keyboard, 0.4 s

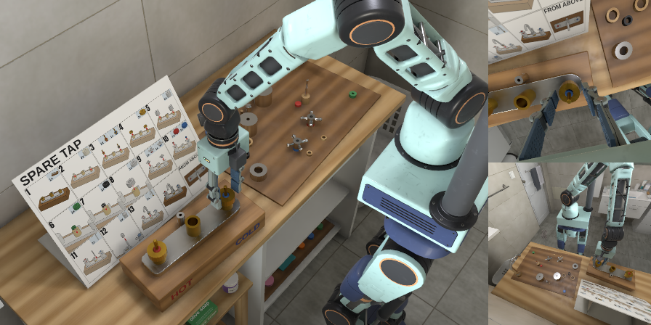R -49 1000 758, 0 100 0, 69 0 73, 52. Base. Camera 1126, -1 76 65, 100 1 0

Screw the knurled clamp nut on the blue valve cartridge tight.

> s1 q50
